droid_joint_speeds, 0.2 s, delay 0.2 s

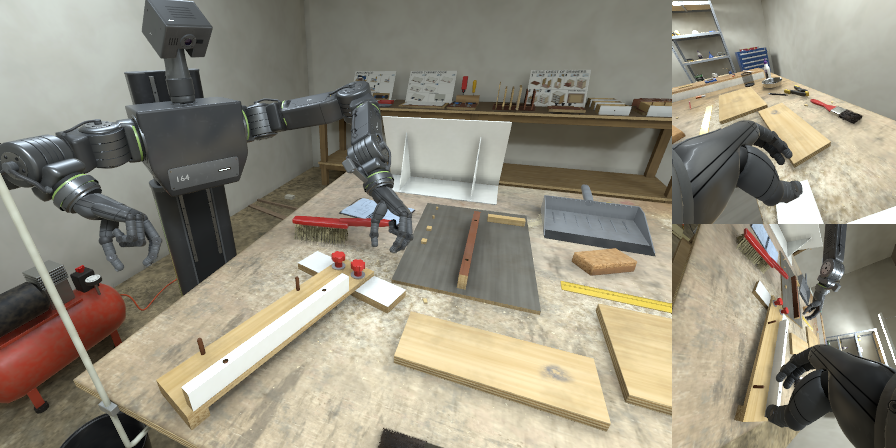R joints 83 73 -71 117 92 -57 -38, 509 -249 181, 44 -14 -89, 30 95 0, 28, tips 12 19 104, 20 60 105, 6 60 105, -8 34 56, -18 33 50. L joints 107 41 -118 87 70 -35 93, 672 162 132, 18 -49 -85, -94 -33 0, 29, tips 12 -19 105, 20 -60 106, 5 -60 105, -8 -34 55, -18 -33 50. Torso joints 599. Base. Camera 1089 -268 476, -72 53 -45, 61 79 -3

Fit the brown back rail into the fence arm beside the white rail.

[0.00, 0.00, 0.00, 0.00, 0.00, 0.00, 0.00, 0.64, 0.000, 0.000, 0.000, 0.000, 0.000, 0.000, 0.000, 0.000, 0.000, 0.000, 0.000, 0.000, 0.000, 0.000, 0.000, 0.01, 0.31, -0.04, -0.28, 0.60, 0.09, -0.88, 0.65, 0.000, 0.000, 0.000, 0.000, 0.000, 0.000, 0.000, 0.000, 0.000, 0.000, 0.000, 0.000, 0.000, 0.000, 0.000, 0.001, 0.000, 0.000, 0.00]
